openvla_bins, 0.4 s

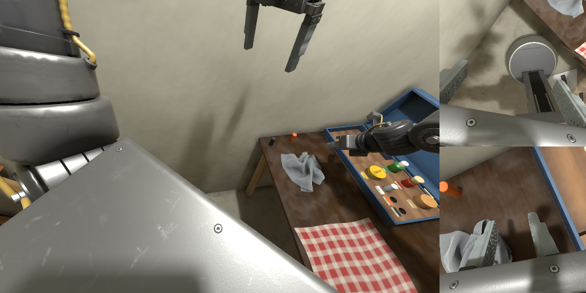R 467 -3 587, 3 9 100, 100 6 -4, 40. L 101 -195 303, 0 57 82, 58 67 -47, 110. Head 35 55. Camera 589, 0 -57 -82

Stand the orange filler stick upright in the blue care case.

85 95 152 128 122 120 100 128 128 128 128 128 128 255 128 128
